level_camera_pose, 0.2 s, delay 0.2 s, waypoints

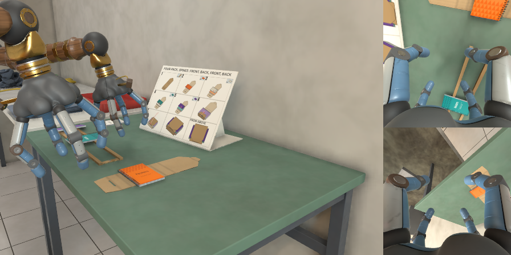R -265 243 647, 24 97 7, 75 -23 61, 118, tips 0 -69 179, 68 0 179, 0 68 179, -68 0 179. L -237 292 1056, 26 97 2, 7 0 -100, 118, tips 0 69 179, 69 0 179, 0 -69 179, -69 0 179. Base. Camera 1184, 0 27 96, 100 1 0
R434561412524597507575477561118t500500500i500500500m500500500r500500500 L441573514526597502507500400118t500500500i500500500m500500500r500500500 B500500500

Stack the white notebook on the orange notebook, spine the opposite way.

R434561412524597507575477562119 L435573525525597506494507400118
